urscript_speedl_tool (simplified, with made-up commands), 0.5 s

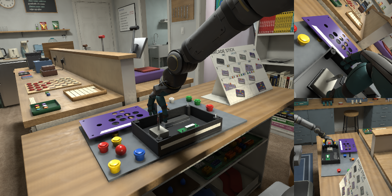R 22 256 579, 0 100 0, -51 0 86, 63, tips 13 1 104, 20 78 106, 5 76 105. Base. Camera 358, -2 31 95, 100 6 0

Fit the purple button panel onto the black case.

speedl(in_tool([0.000, 0.000, 0.000, 0.00, 0.00, 0.00]), a=5)
rq_move(64)
set_thumb([0.000, -0.021, -0.002])
set_index([-0.009, 0.020, -0.003])
set_middle([-0.002, -0.072, -0.074])
set_base([0.000, 0.000, 0.000])
